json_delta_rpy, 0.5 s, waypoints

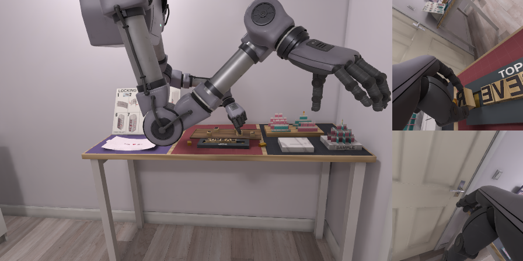R 464 -352 354, 32 -3 -95, 60 -76 23, 96, tips 15 -12 123, 26 105 124, 5 106 125, -16 106 122, -40 102 103. L 392 390 77, 34 -3 -94, -15 98 -8, 17, tips 15 -24 124, 22 -66 125, 5 -45 63, -12 -43 56, -28 -40 51. Base. Camera 178 -827 462, 0 96 -29, 100 -2 -6

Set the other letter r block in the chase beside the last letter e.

{"right": {"position": {"x": 0.0, "y": -0.4, "z": 0.1}}, "left": {"position": {"x": -1.7, "y": -8.5, "z": -25.9}, "rotation": {"roll": -0.5, "pitch": 0.7, "yaw": -10.8}, "grip": 0.02, "thumb": {"thumb_x": 3.0, "thumb_y": -16.0, "thumb_z": -4.0}, "index": {"index_x": -1.0, "index_y": 15.9, "index_z": -5.0}, "middle": {"middle_x": 0.0, "middle_y": 0.8, "middle_z": -0.3}, "ring": {"ring_x": 0.2, "ring_y": 0.8, "ring_z": 0.7}, "little": {"little_x": 0.2, "little_y": -0.1, "little_z": -0.1}}}
